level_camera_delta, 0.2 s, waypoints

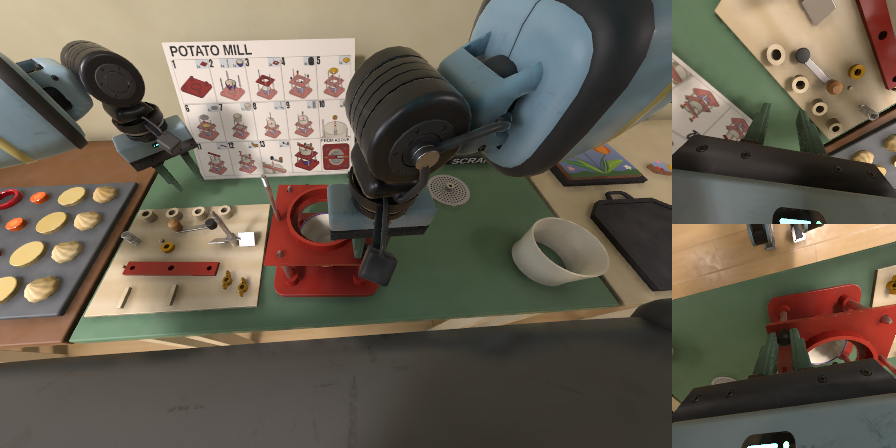R 48 302 157, 0 100 1, -100 0 -7, 18. L -326 356 352, 1 100 0, -77 1 -63, 36. Base. Head -4 56. Camera 451, 0 83 55, 100 0 0

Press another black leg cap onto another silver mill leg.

R500504500500500500482 L500500500 E500499
